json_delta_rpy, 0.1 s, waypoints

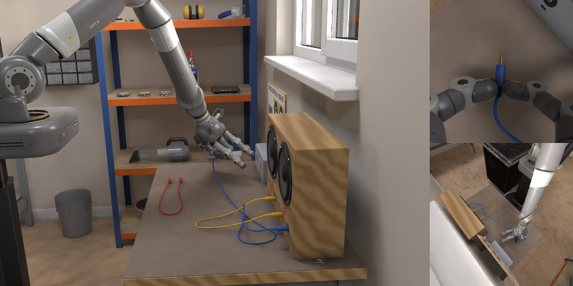R 606 365 72, 38 31 -87, 68 -73 4, 4, tips 0 -16 158, 30 125 157, 0 11 160, -30 126 155. Camera 500 -1142 537, 5 96 -26, 100 -6 -3

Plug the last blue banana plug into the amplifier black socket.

{"arm": {"position": {"x": 10.6, "y": 9.4, "z": 0.0}, "rotation": {"roll": 2.3, "pitch": -2.3, "yaw": -8.5}, "grip": 0.00, "thumb": {"thumb_x": 0.0, "thumb_y": 13.8, "thumb_z": -8.5}, "index": {"index_x": 0.0, "index_y": 2.1, "index_z": -1.5}, "middle": {"middle_x": 0.0, "middle_y": -22.7, "middle_z": -15.5}, "ring": {"ring_x": 0.0, "ring_y": -0.3, "ring_z": 0.2}}}
